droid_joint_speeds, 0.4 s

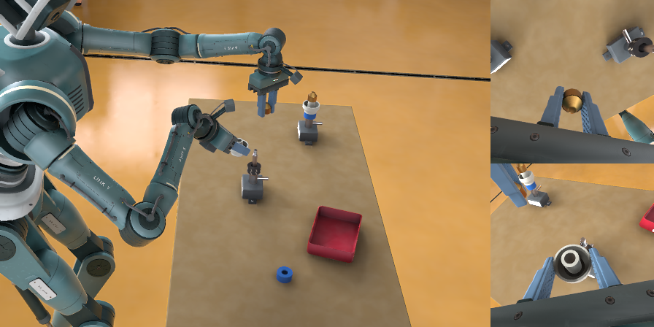R joints 49 25 -56 112 26 -74 -141, 534 -18 975, 69 35 -64, 46 -89 0, 50. L joints 81 3 -49 37 -129 105 149, 631 122 996, 0 0 -100, -83 -55 0, 26. Torso joints 402. Base. Camera 259 -1529 1997, 16 80 -57, 99 -15 6

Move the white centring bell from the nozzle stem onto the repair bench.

[-0.48, 0.10, -0.24, 0.14, -0.56, 0.23, 0.25, 0.58, 0.00, 0.00, 0.00, 0.00, 0.00, 0.00, 0.00, 1.00, 0.001, 0.000, 0.000, 0.000]
